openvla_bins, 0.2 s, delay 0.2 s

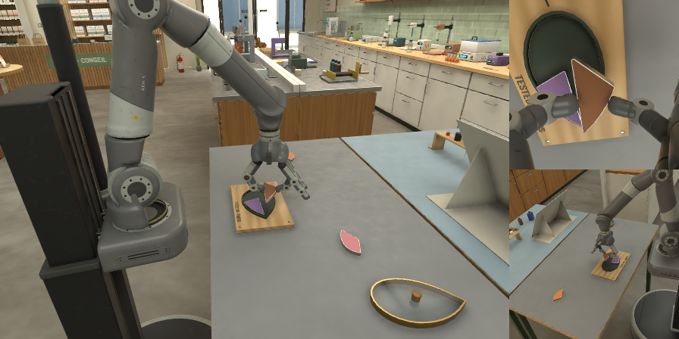R 50 66 1014, 4 89 45, 100 0 -8, 31, tips 0 -29 158, 30 105 172, 0 25 160, -30 109 170. Base. Camera 570, -3 -90 -44

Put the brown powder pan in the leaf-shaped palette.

127 134 129 127 125 126 28 128 128 128 128 128 128 128 128 128 128 128 128 128 128 128
